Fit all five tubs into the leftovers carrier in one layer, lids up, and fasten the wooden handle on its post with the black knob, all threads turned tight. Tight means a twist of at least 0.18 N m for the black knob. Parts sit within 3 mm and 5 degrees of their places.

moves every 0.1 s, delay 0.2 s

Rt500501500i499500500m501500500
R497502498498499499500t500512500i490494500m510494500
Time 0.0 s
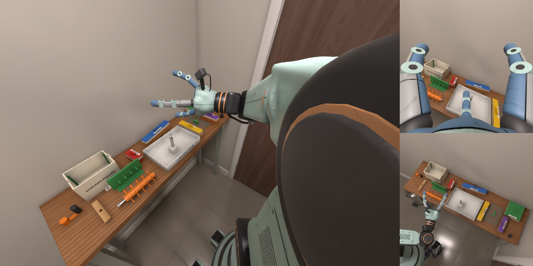C540 R480554352407508535536525590142t500418647i571541647m429541647e524513251 E452541

R493507497496497498500
R486515493490495495500t500511499i491495499m509495499
R478525489483492492500t500507499i491495499m509495499
R472533484479490488500t500506500i490495500m510495500
R469540480476489484500t500505500i490494500m510494500
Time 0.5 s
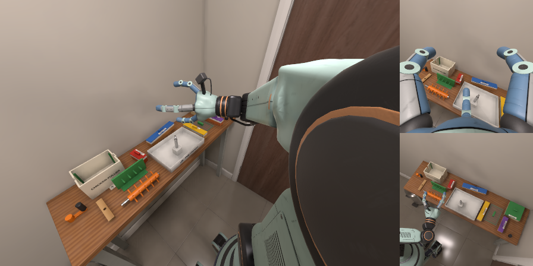C540 R479559350406517531535533588121t500431647i560534647m440534647e526512251 E454540

R468544476475489480500t500506500i489494500m511494500
R470544475477491477500t500507500i490494500m510494500
R473541476481493476500t500508500i490494500m510494500
R475539478485495475500t500508500i490494500m510494500
R476535480490497476500t500508500i490494500m510494500
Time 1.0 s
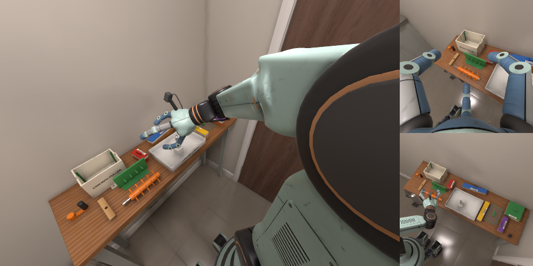C540 R465580339414551503536556575094t500440646i546527647m454527647e531511258 E455540

R476530484495499477500t500509500i490494500m510494500
R473525486499500479500t500510500i490494500m510494500
R471519489503500483500t500512500i490494500m510494500
R466513490507501487500t500512500i491495500m509495500
R460507489510502491500t500512500i496497500m505497500
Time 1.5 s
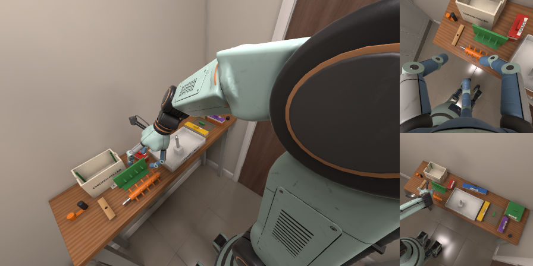C540 R451599328444582489556547568063t500453647i531518647m469518647e531512269 E455540

R453501486511502496500t500512500i496498500m504498500
R448496481512501500500t500503500i495497499m505497499
R445492476511500504500t500510496i484491493m516491493
R445488471509499507500t500504499i495497498m505497498
R448484467508498510500t500512497i489494495m511494495
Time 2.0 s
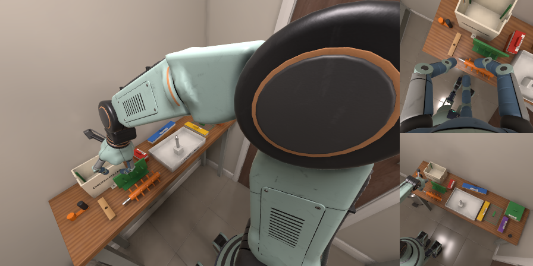C540 R424602320456589508562524574036t500470647i521512646m479512646e524513275 E455540

R451483464506497511500t500500502i508505504m491505504
R458483463504497511500
R465485465502497510500
R475488473501497508500t500498501m496502501
R485493482500498505500
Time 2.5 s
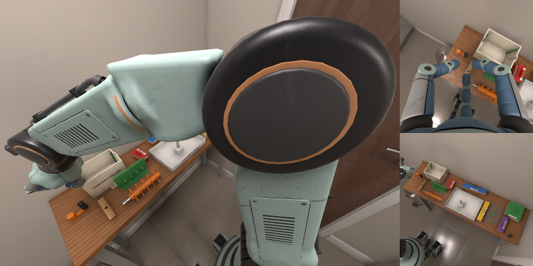C540 R397593301440579516554525580030t500476646i519511646m480511646e516515276 E455540

R493496491499499503500
hold
R500499500
hold
hold
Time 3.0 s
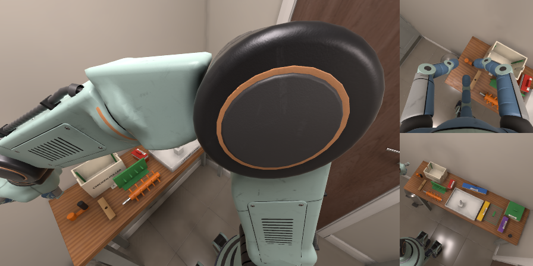C540 R391590294435574514551529581034t500475647i522513647m478512646e514515275 E455540

B500499500
B502497501
B503493501
B505489502
B507486503
B508483503
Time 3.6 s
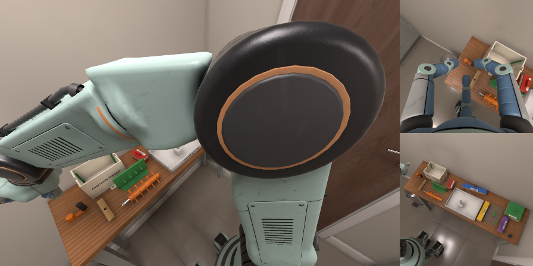C540 R391590294435574514551529581034t500475647i522513647m478512646e514515274 E455540

B509480503
B511477504
B513474505
B514471505
B514469506
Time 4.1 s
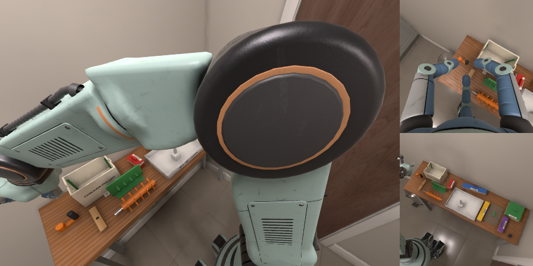C540 R391590294435574514551529581034t500475647i522513647m478512646e514515274 E455540

B515468506
B516466506
B517465506
B518463507
B518463507
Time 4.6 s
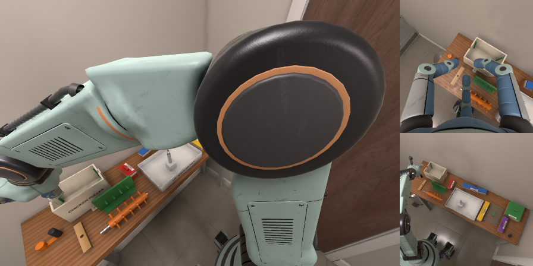C540 R391590294435574514551529581034t500475647i522513647m478512646e514515273 E455540

B518462507
B518462507
B518462507
B518461507
B518463507
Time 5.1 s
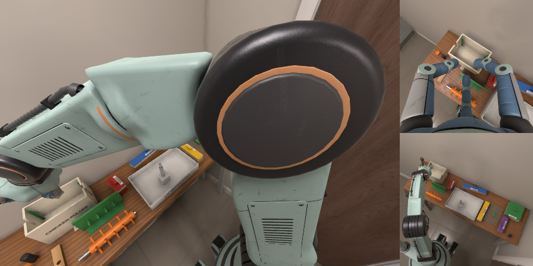C540 R391590294435574514551529581034t500475647i522513647m478512646e513515273 E455540

B518464507
B517465507
B515467506
B514469505
B514471505
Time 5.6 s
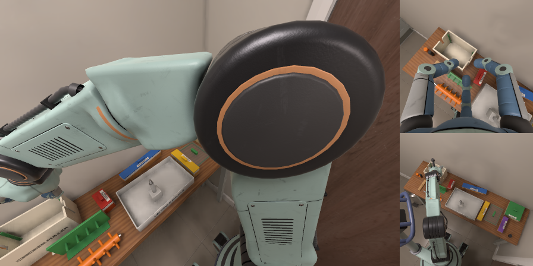C540 R391590294435574514551529581034t500475647i522513647m478512646e514515273 E455540

B513473505
B512476505
B510479504
B509482503
B507485503
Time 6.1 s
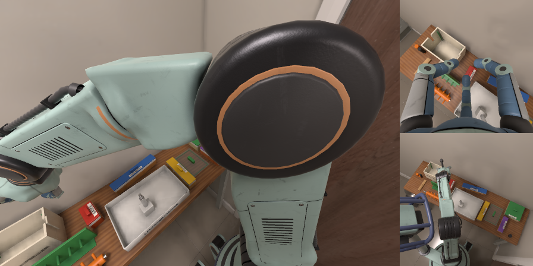C540 R391590294435574514551529581034t500475647i522513647m478512646e514515274 E455540

B505488502
B504491502
B502495501
hold
hold
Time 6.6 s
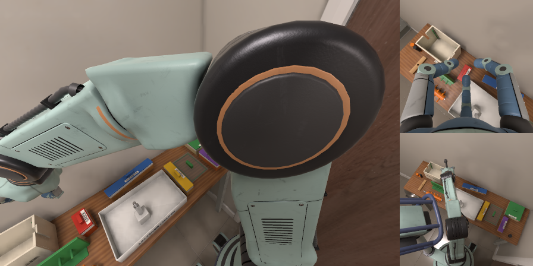C540 R391590294435574514550529581034t500475647i522513647m478512646e514515275 E455540

hold
hold
R500501501
R499505501499500497500
R498511501498500492500
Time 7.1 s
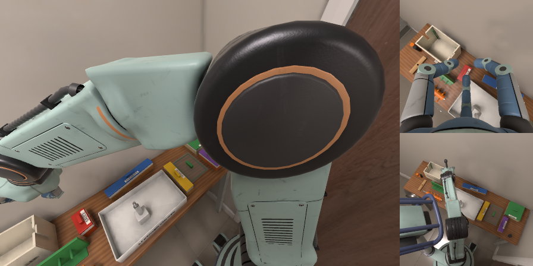C540 R391590294435574514551529581034t500475647i522513647m478512646e514515275 E455540

R496522502496500485500
R494532503495499479500
R493538504493499474500
R492542504492499472500
R492547504493499473500
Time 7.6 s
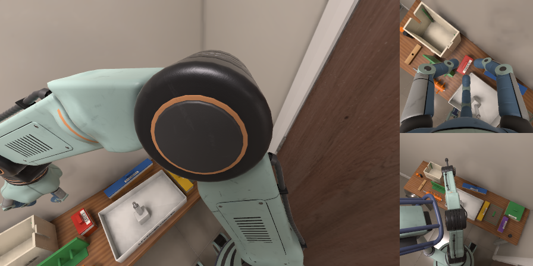C540 R389602295456590508557520580034t500475647i522513647m478513646e503520277 E455540

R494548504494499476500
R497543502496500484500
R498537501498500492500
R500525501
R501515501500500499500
